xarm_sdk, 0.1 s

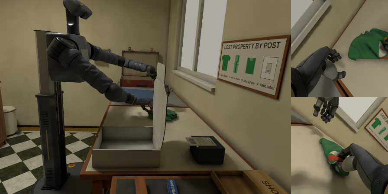R 544 80 33, 53 4 -85, 84 6 53, 1, tips 17 43 123, 21 59 126, 4 58 126, -13 52 122, -28 54 109. L 631 243 116, 3 -1 -100, -93 37 -3, 46, tips 15 -16 124, 21 -77 125, 4 -77 125, -12 -78 122, -28 -79 110. Base. Camera 495 -1186 442, 0 97 -23, 100 1 5
right.set_servo_cartesian([543.9, 79.7, 33.0, 147.8, 0.0, 93.8])
right.set_gripper_position(10)
right.move_thumb(16.7, 42.6, 122.8)
right.move_index(21.0, 59.4, 125.6)
right.move_middle(3.9, 57.9, 125.7)
right.move_ring(-12.6, 52.5, 122.0)
right.move_little(-27.6, 53.6, 109.0)
left.set_servo_cartesian([630.6, 243.1, 116.0, -178.4, 0.1, -112.0])
left.set_gripper_position(406)
left.move_thumb(14.5, -16.3, 124.2)
left.move_index(21.3, -77.2, 125.4)
left.move_middle(3.8, -77.0, 125.2)
left.move_ring(-12.3, -77.6, 122.0)
left.move_little(-27.7, -79.5, 109.5)
base.move(0.0, 0.0, 0.0)

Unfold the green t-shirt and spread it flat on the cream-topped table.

right.set_servo_cartesian([544.0, 79.6, 32.8, 147.9, -0.1, 93.8])
right.set_gripper_position(2)
right.move_thumb(18.3, 66.8, 110.2)
right.move_index(20.0, 41.3, 118.4)
right.move_middle(4.5, 48.3, 121.5)
right.move_ring(-12.6, 52.4, 122.0)
right.move_little(-27.5, 53.5, 109.0)
left.set_servo_cartesian([643.0, 231.1, 110.8, -179.5, -0.2, -109.0])
left.set_gripper_position(390)
left.move_thumb(14.5, -17.3, 124.2)
left.move_index(21.3, -76.8, 125.4)
left.move_middle(3.7, -76.7, 125.3)
left.move_ring(-12.3, -77.2, 122.0)
left.move_little(-27.7, -79.1, 109.5)
base.move(0.2, 0.0, 0.0)
